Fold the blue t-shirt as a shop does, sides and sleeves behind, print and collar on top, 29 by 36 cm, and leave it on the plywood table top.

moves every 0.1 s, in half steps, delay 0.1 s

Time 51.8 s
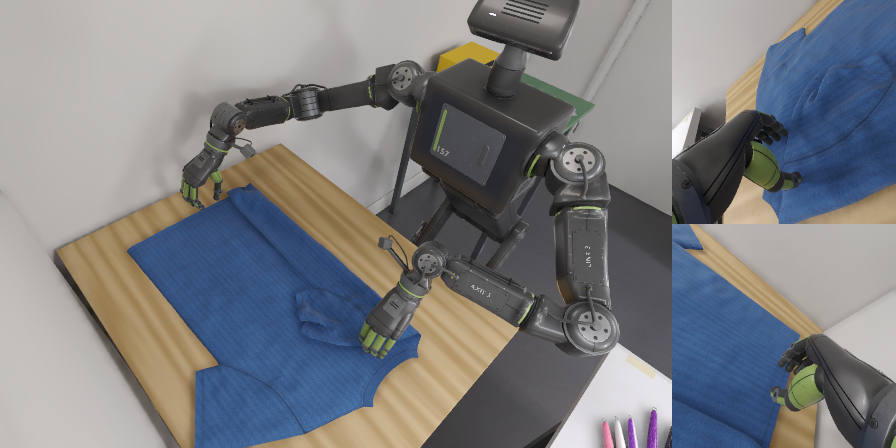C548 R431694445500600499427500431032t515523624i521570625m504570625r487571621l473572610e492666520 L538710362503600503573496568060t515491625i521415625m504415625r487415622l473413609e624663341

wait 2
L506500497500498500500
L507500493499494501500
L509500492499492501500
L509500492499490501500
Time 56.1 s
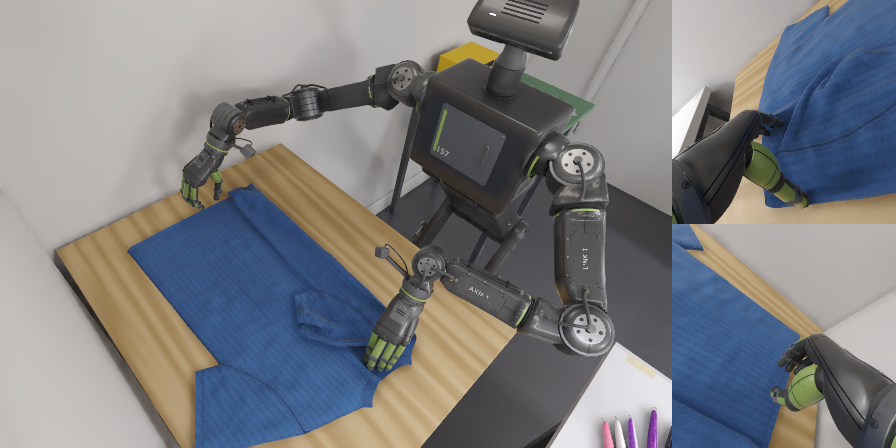C548 R431693445500600499427500431032t515523624i521570625m504570625r487571621l473572610e492666520 L542715361502600502560497580096t515515622i521394624m504385623r487395622l472397603e625667343

L507504507500500500500t499496501m500510502
L507504507i500502501m500509502
L508504506m500508502
L508504506i500500501
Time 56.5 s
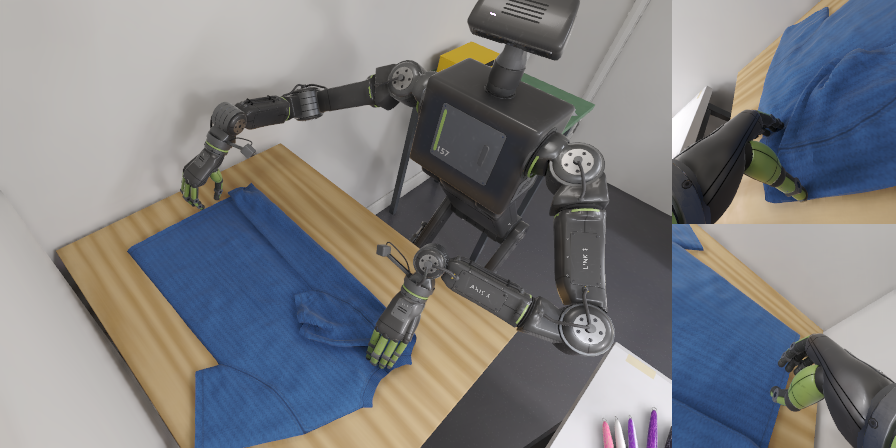C548 R431693445500600499427500431032t515523624i521570625m504570625r487571621l473572610e492666520 L543715362501600502560498580096t515510624i521396625m504393625r487395622l472397603e625667343

L508504506m500506501
Li500499500m500506501
L507504504
hold
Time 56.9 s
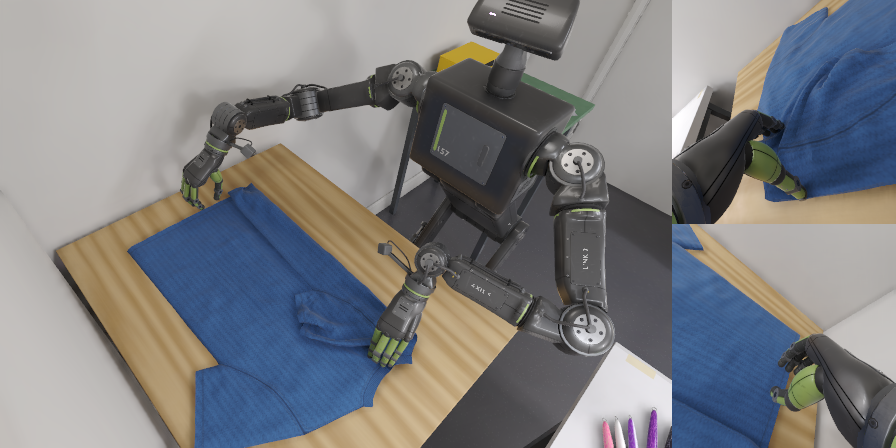C548 R431693445500600499427500431032t515523624i521570625m504570625r487571621l473572610e492666520 L543715363501600502560498580096t515509624i521397625m504396625r487395622l472397603e625668343

Lt499501500m500504501
hold
Lm500503501
Lt500501499
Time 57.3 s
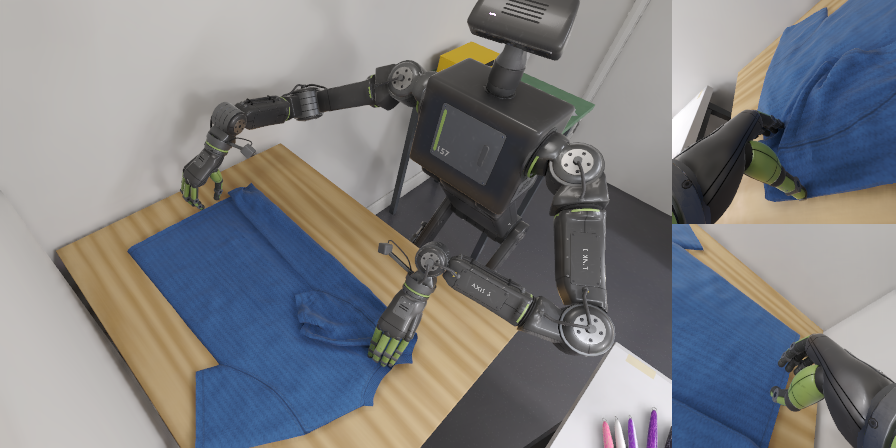C548 R431693445500600499427500431032t515523624i521570625m504570625r487571621l473572610e492666520 L544715363501600502560498580096t515509624i521396625m504397625r487395622l472397603e626668343

L504502502500500500500
L503502503497500503500t500501499
L503500503496500504500m500502500
L503496503496500504500t500501500
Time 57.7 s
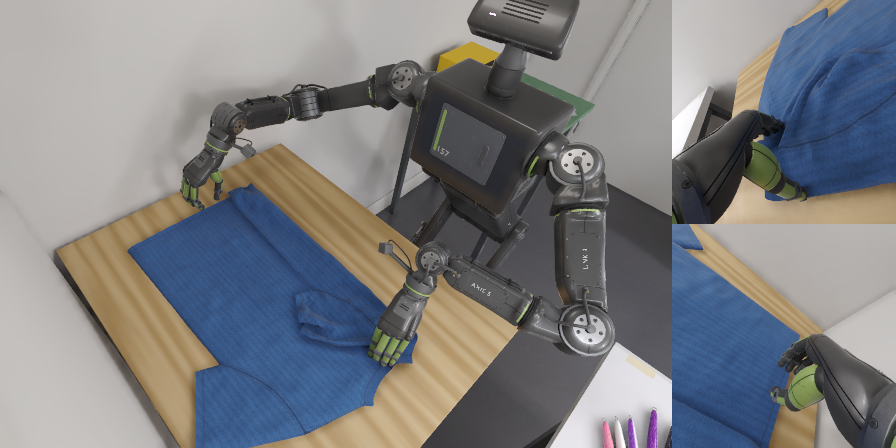C548 R431693445500600499427500431032t515523624i521570625m504570625r487571621l473572610e492666520 L544715363500600500560500580096t515510623i521396625m504398626r487395622l472397603e626668343

L504494502494500505500m500499499
L504496502493500507500m500497499
L504496502493500507500
L504498504493500504500m500498500
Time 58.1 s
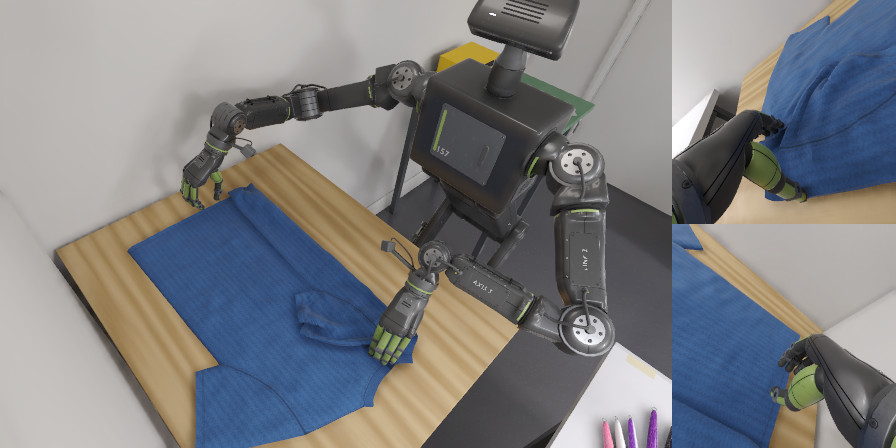C548 R431693445500600499427500431032t515523624i521570625m504570625r487571621l473572610e492666520 L544714363496600496560505580096t515511623i521396625m504398625r487395622l472397603e626669344

L504498504494500503500
L507500504
L510500505t500499500
L511500506
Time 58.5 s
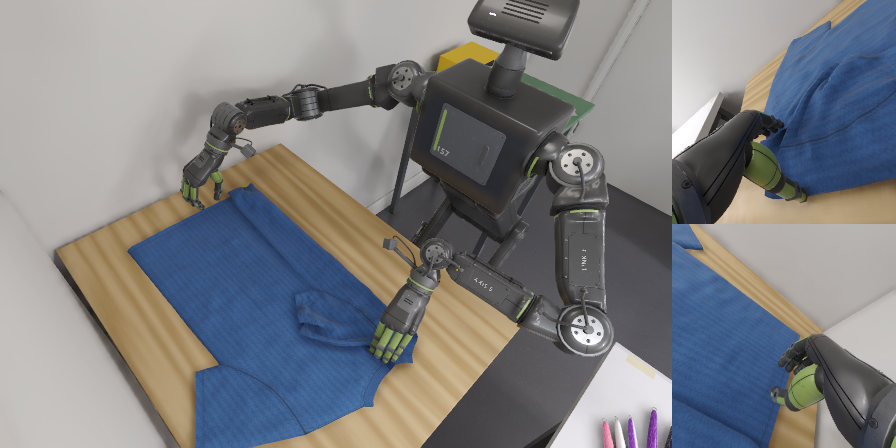C548 R431693445500600499427500431032t515523624i521570625m504570625r487571621l473572610e492666520 L544714364494600493560509580096t515511623i521396625m504396625r487395622l472397603e627669344

L512498510
L512498510t500499500
L514498509t500500501
L514498509
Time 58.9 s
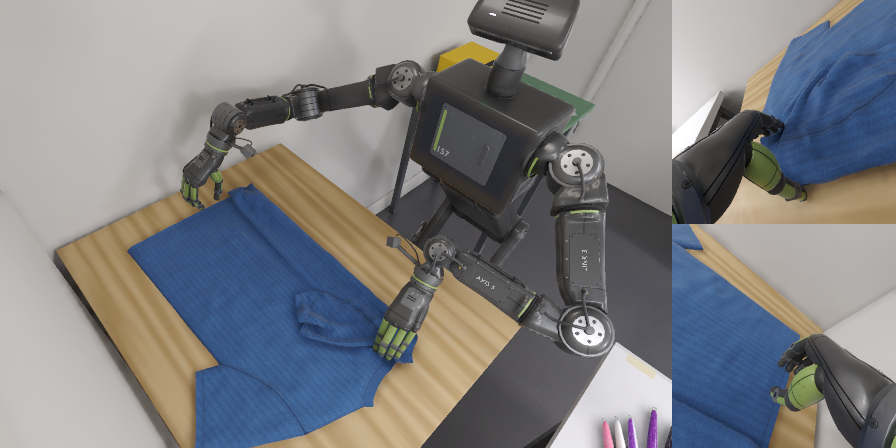C548 R431693445500600499427500431032t515523624i521570625m504570625r487571621l473572610e492666520 L547714366494600492560510580096t515510623i521396625m504396625r487395622l472397603e628670344

L514498509
L513498507
hold
hold
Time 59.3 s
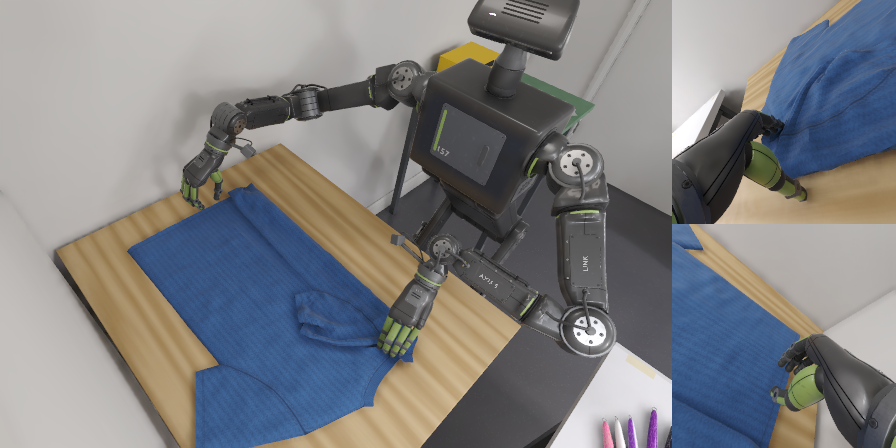C548 R431693445500600499427500431032t515523624i521570625m504570625r487571621l473572610e492666520 L549714368494600492560510580096t515510624i521396625m504396625r487395622l472397603e629670344

hold
hold
L503490500503500500500t500494501i500505501m500505500r500504500l500503502
L504480502504502499500t500486501i500514501m500512500r500512500l500509504
L503474503504502496500t500487500i500513500m500512500l500509504
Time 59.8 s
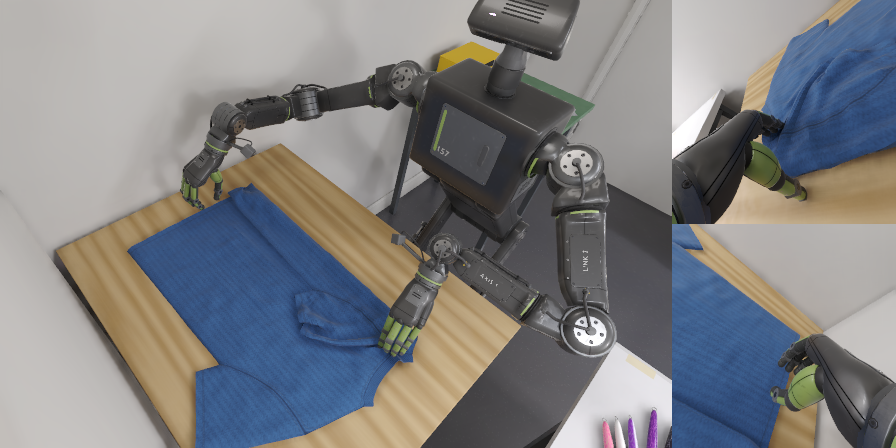C548 R431693445500600499427500431032t515523624i521570625m504570625r487571621l473572610e492666520 L549714368494600493560509580096t515509624i521397625m504397625r487396622l472398604e629670344

L503474503504502496500t500490499i500510499m500512500r500511500l500507503e492482491
L503474503507504496500t500490499i500510499m500512500r500511500l500511502
L504476502509504495500t500493500i500512500m500512500r500511500l500510502
L504484504509504492500t500493500i500506500m500505500r500511500l500508501
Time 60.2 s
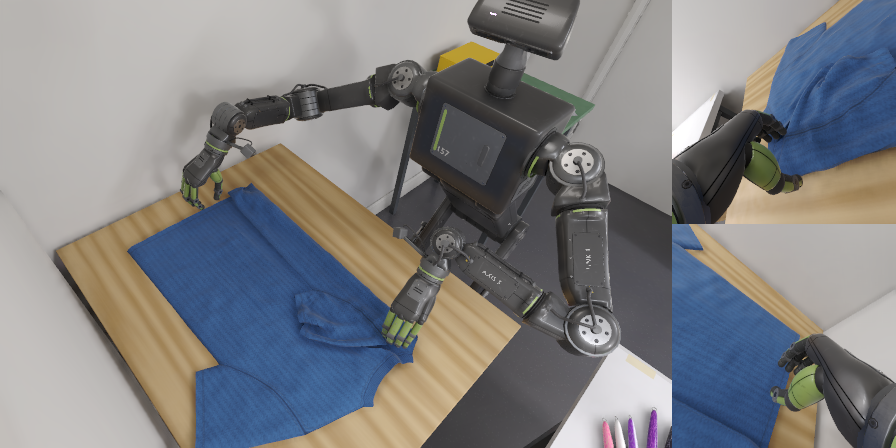C548 R431693445500600499427500431032t515523624i521570625m504570625r487571621l473572610e492666520 L550709368497600496561505579068t515495624i521412625m504411625r487409622l472407608e628667343

L504490504510504490500t500495500i500505500m500505500r500505500l500505500
L504494507514506489500t500496500i500502500r500503500
L504496510517506486500t500497500m500501500r500501500
L505498511517506486500t501485498i500509499m500504499
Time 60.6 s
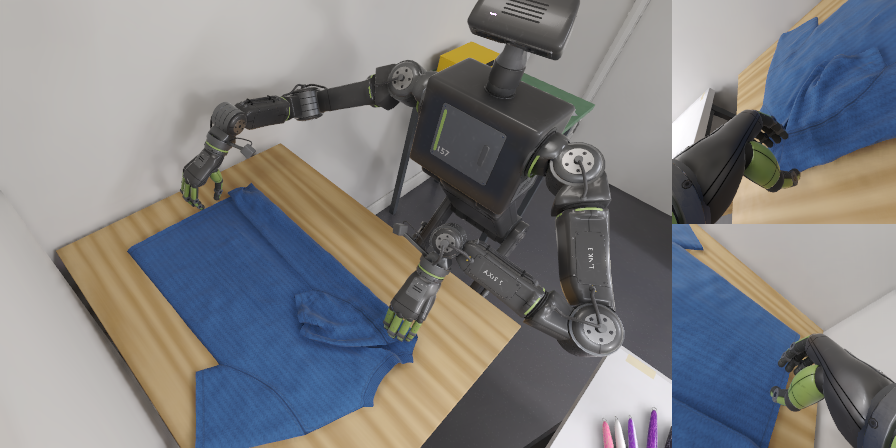C548 R431693445500600499427500431032t515523624i521570625m504570625r487571621l473572610e492666520 L550706370505600506564493576049t515486624i521422625m504421625r487421622l473419609e627665342

L505498511517506486500t500496500i500503500m500502500
L505498509516506485500t500502500i500498500m500501500
L504498507515506486500
L503502506510506490500
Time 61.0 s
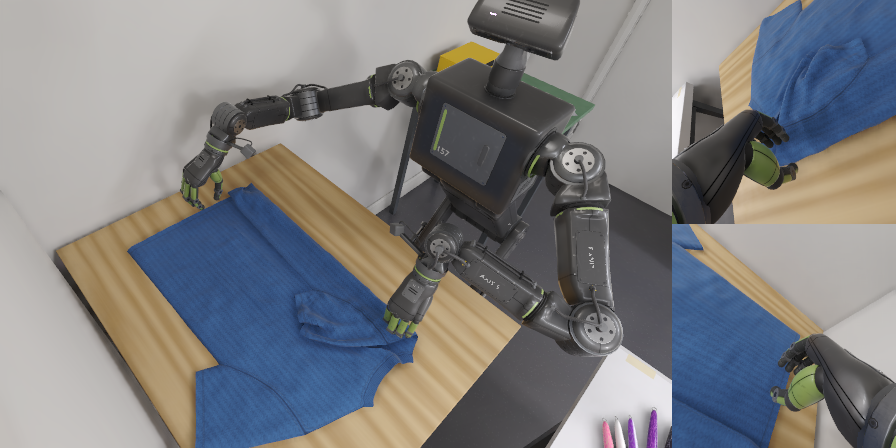C548 R431693445500600499427500431032t515523624i521570625m504570625r487571621l473572610e492666520 L551706372515598516566478572038t515478623i521427625m504423625r487421622l473420609e625664341

L503506506507506496500
L503508503504506496500
L504510502503504497500
L501512501503504497500
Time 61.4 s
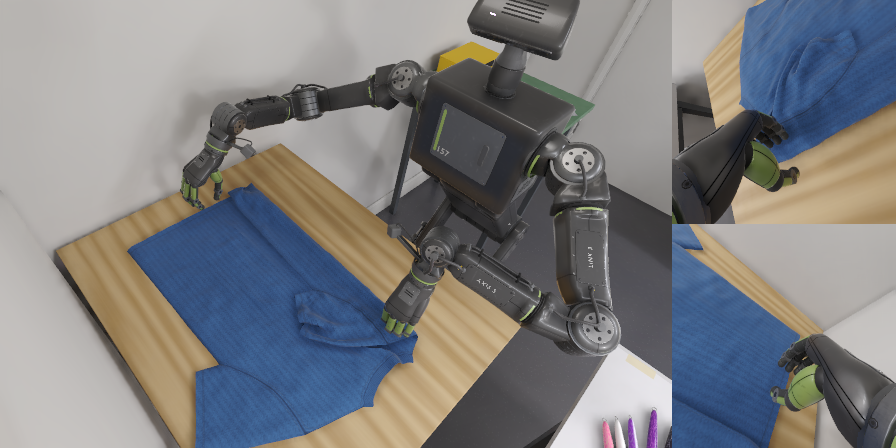C548 R431693445500600499427500431032t515523624i521570625m504570625r487571621l473572610e492666520 L552707374523595523567468567046t515484624i521422625m504423625r487421622l473420609e625664342

L503512500503504497500
hold
L503500500
hold
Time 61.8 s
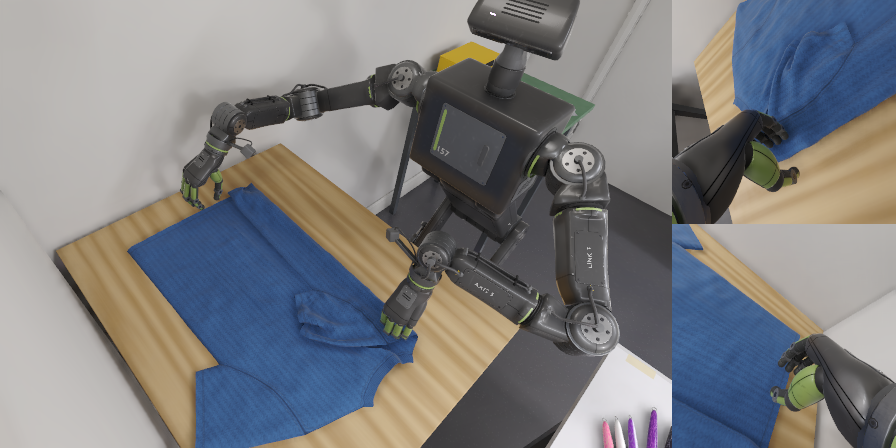C548 R431693445500600499427500431032t515523624i521570625m504570625r487571621l473572610e492666520 L552709374525594524568466564046t515484624i521422625m504423625r487421622l473420609e625665342

hold
L503500500
L501504501
L503506500
L503508500
L503510500
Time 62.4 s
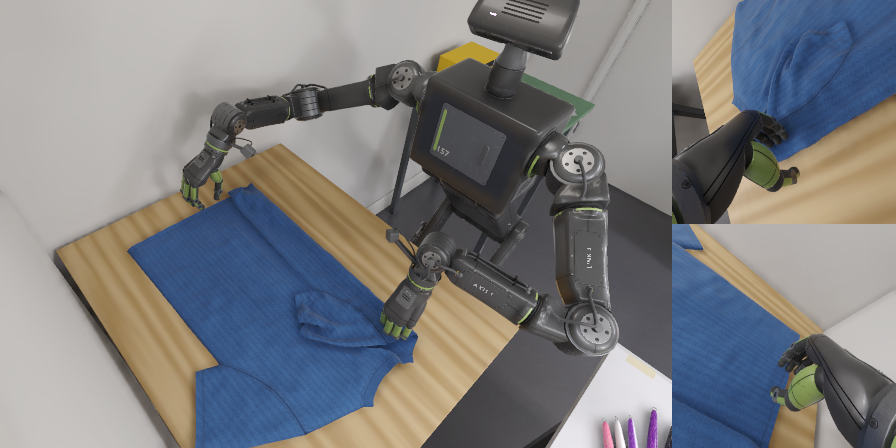C548 R431693445500600499427500431032t515523624i521570625m504570625r487571621l473572610e492666520 L552710374525594524569466564046t515484624i521422625m504423625r487421622l473420609e625665342

L503508500
L503506500
hold
L503498500t500500501
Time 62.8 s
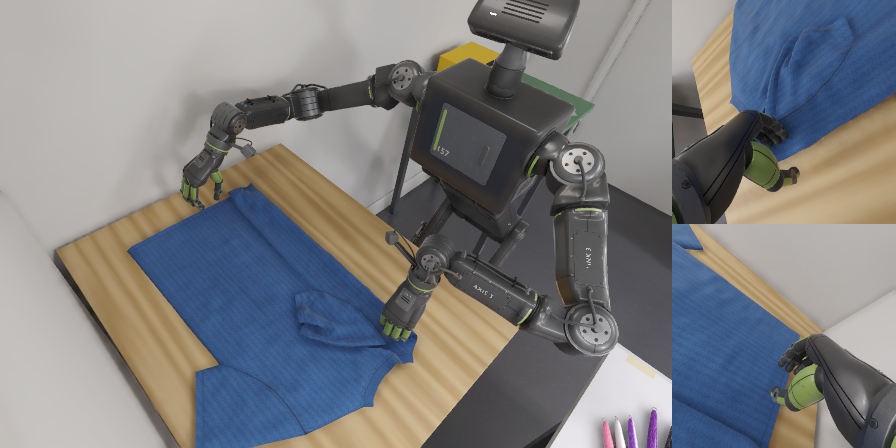C548 R431693445500600499427500431032t515523624i521570625m504570625r487571621l473572610e492666520 L552712374525594523569466564046t515484624i521423625m504423625r487421622l473420609e625666342

Li500499501
Lm500499501
hold
Lm500499500
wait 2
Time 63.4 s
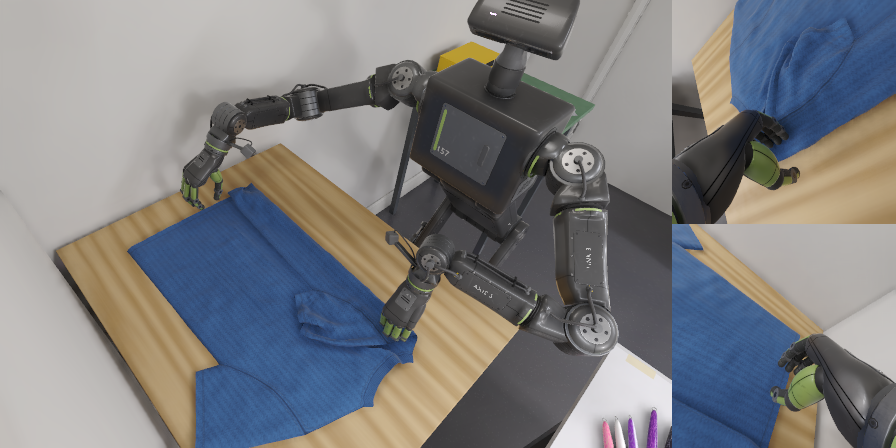C548 R431693445500600499427500431032t515523624i521570625m504570625r487571621l473572610e492666520 L552712374525594523569466564046t515484625i521423626m504423626r487421622l473420609e625666342

L504500502
L506500503
L508500506i500499500
L513502507
L514502509
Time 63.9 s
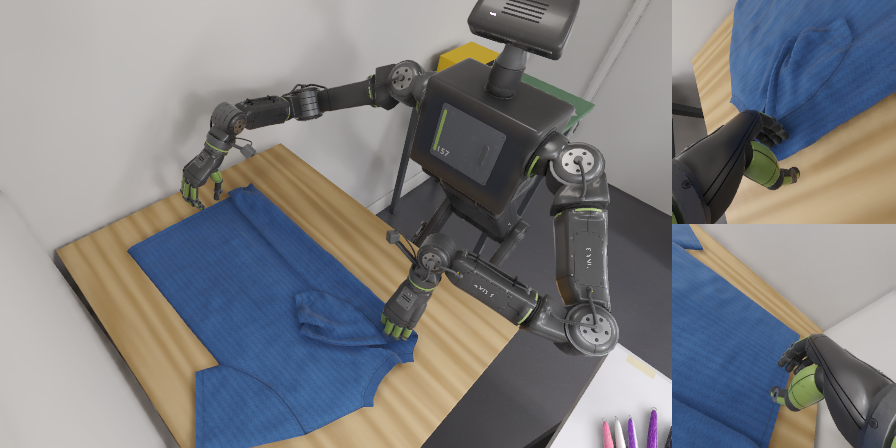C548 R431693445500600499427500431032t515523624i521570625m504570625r487571621l473572610e492666520 L552712375524594523569466564047t515484625i521422626m504422625r487421622l473420609e625666342

L514502509
L514502509
L514502509i501500499
L513502507
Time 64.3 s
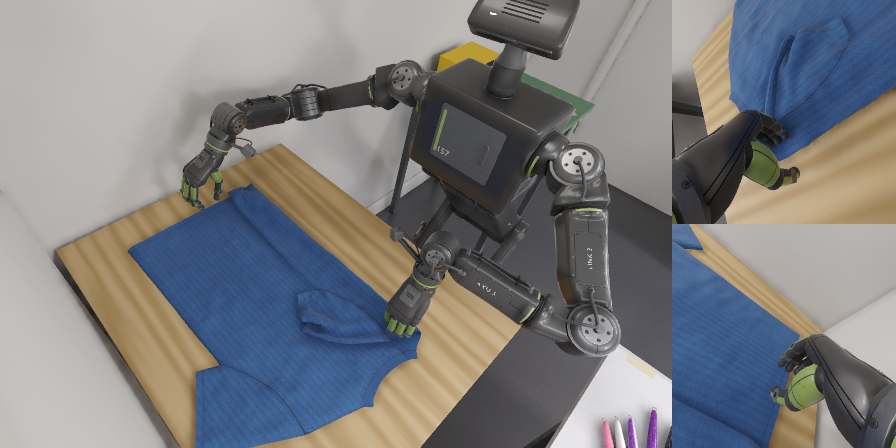C548 R431693445500600499427500431032t515523624i521570625m504570625r487571621l473572610e492666520 L555712377524594523569466564047t515484625i521422626m504422625r487421622l473420609e627666342

L511502506
hold
hold
R506496500 Li499501501
R520496506503500497500 Lm500500501
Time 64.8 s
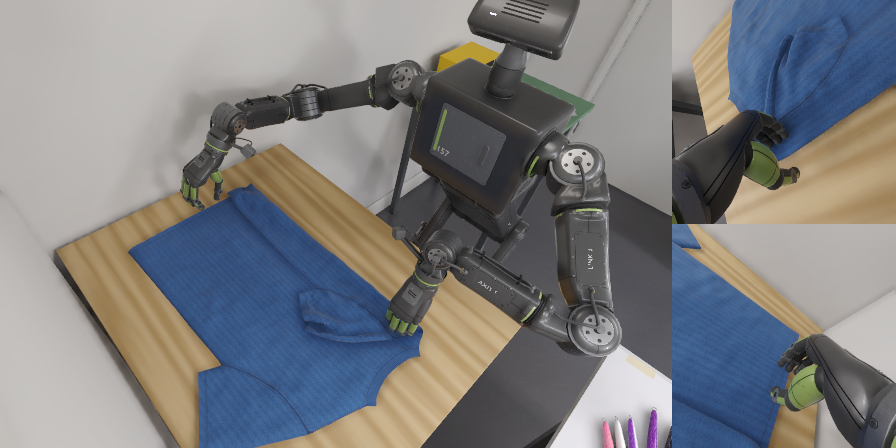C548 R431693445500600499427500431032t515523624i521570625m504570625r487571621l473572610e492666520 L556712378524594523569466564047t515484625i522421625m504422625r487421622l473420609e627667343

R536498512506500495500
R548498518509500492500
R555500520510500490500
R557500520510500488500 L506502500
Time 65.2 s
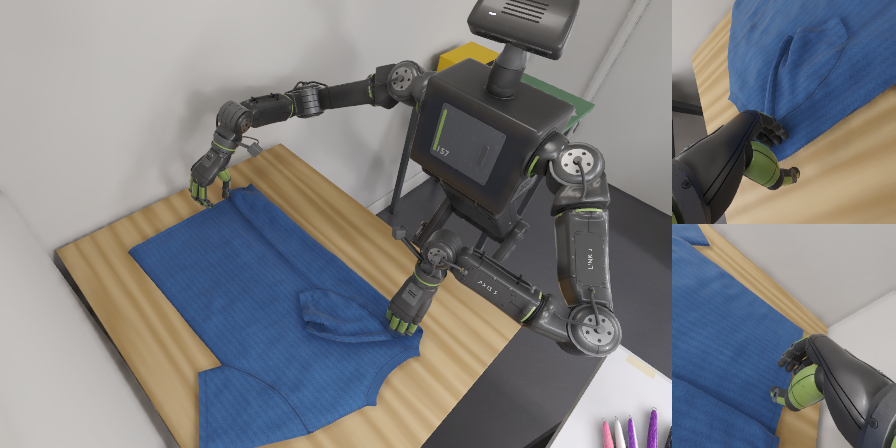C548 R437694447504600503427505432032t515523624i521570625m504570625r487571621l473572610e493665524 L556712378524594523569466564046t515484625i521422625m504423626r487421622l473420609e627667343

R560502520512500486500 Li500501500
R562504522513500488500
R562506522515500486500 Lm500500499
R557508520513500485500
